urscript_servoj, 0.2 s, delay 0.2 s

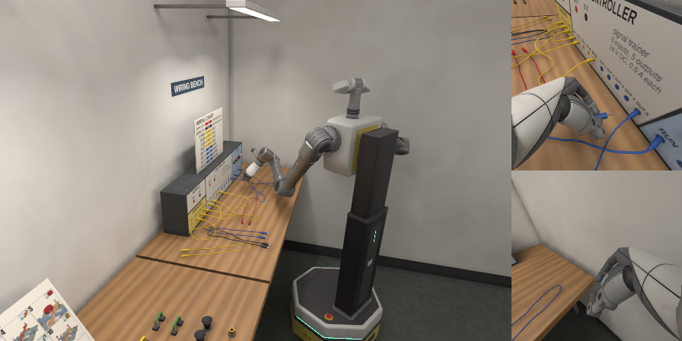R joints -20 63 -7 135 20 -49 97, 482 -399 183, 34 49 -80, 82 -58 0, 12, tips 16 30 122, 18 71 124, 7 47 80, -11 44 71. L joints 29 3 -26 83 -20 -103 149, 689 184 82, 62 -7 -78, 27 -91 30, 0, tips 18 -40 122, 19 -61 124, 7 -48 68, -11 -47 61. Torso joints 804. Base. Camera -795 1497 932, 67 -64 -37, -69 -73 2
servoj([-0.3521, 1.1045, -0.1155, 2.3617, 0.3552, -0.8594, 1.6946]) # right
rq_move(225) # right
set_thumb([0.016, 0.030, 0.122]) # right
set_index([0.018, 0.071, 0.124]) # right
set_middle([0.007, 0.047, 0.080]) # right
set_ring([-0.011, 0.044, 0.071]) # right
servoj([0.5059, 0.0598, -0.4614, 1.4486, -0.3559, -1.7951, 2.6074]) # left
rq_move(255) # left
set_thumb([0.018, -0.040, 0.122]) # left
set_index([0.019, -0.061, 0.124]) # left
set_middle([0.007, -0.048, 0.068]) # left
set_ring([-0.011, -0.047, 0.061]) # left
set_torso([0.804])
set_base([0.000, 0.000, 0.0000])

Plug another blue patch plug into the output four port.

servoj([-0.3517, 1.1040, -0.1162, 2.3636, 0.3540, -0.8611, 1.6952]) # right
rq_move(224) # right
set_thumb([0.017, 0.030, 0.122]) # right
set_ring([-0.011, 0.043, 0.071]) # right
servoj([0.6279, -0.0045, -0.3158, 1.1695, -0.3780, -1.7764, 2.8508]) # left
set_thumb([0.019, -0.051, 0.118]) # left
set_index([0.021, -0.050, 0.118]) # left
set_ring([-0.011, -0.046, 0.061]) # left
